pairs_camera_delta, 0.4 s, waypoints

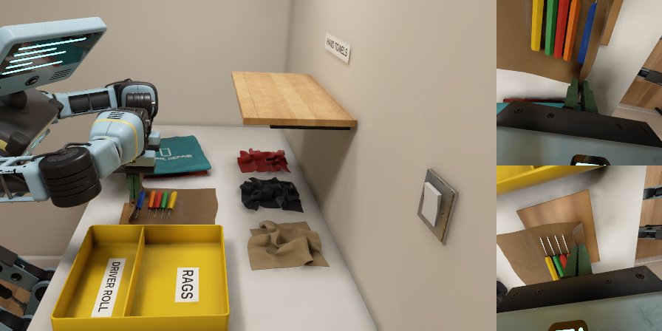R -309 78 1228, -6 91 40, -99 -2 -12, 2. L -324 16 1373, -5 91 41, -99 -1 -11, 7. Base. Camera 661, 5 -92 -40

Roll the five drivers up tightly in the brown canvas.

R: position x=+18 y=+3 z=+3 rotation rx=+0.0 ry=+0.0 rz=-0.1 grip=-2 | L: position x=+17 y=+4 z=+3 rotation rx=+0.0 ry=+0.0 rz=+0.0 grip=-1 | base forward=+0 left=+0 turn_left=+0.0
